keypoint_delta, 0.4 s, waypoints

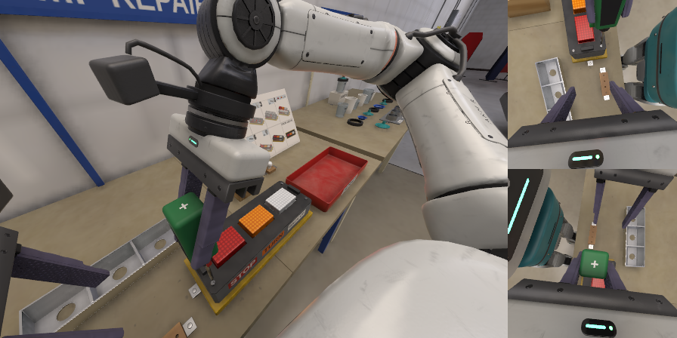R -87 230 127, -28 92 -27, -69 0 73, 42. L -211 292 71, 21 96 20, 69 0 -73, 84. Base. Camera 473, 0 61 79, 100 0 0

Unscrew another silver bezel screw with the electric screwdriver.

R553475547494502510506501496 L500501499500499500500499500 B500500500
